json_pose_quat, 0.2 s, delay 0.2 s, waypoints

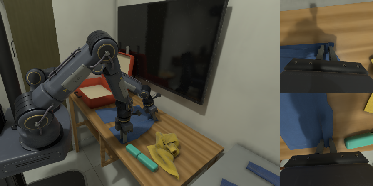R 425 -178 15, 0 0 -100, 12 -99 0, 17. L 695 -62 18, 38 -2 -93, -4 -100 0, 16. Base. Camera 157 -807 581, 45 80 -39, 88 -47 6
{"right": {"position": [0.425, -0.178, 0.015], "rotation": [0.001, 0.998, 0.061, 0.000], "gripper": 0.017}, "left": {"position": [0.695, -0.062, 0.018], "rotation": [0.005, 0.981, -0.019, 0.192], "gripper": 0.016}, "base": [0.000, 0.000, 0.000]}

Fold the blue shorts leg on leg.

{"right": {"position": [0.423, -0.173, 0.012], "rotation": [0.001, 0.998, 0.056, 0.000], "gripper": 0.006}, "left": {"position": [0.696, -0.056, 0.016], "rotation": [0.006, 0.982, -0.018, 0.188], "gripper": 0.007}, "base": [0.000, 0.001, 0.001]}
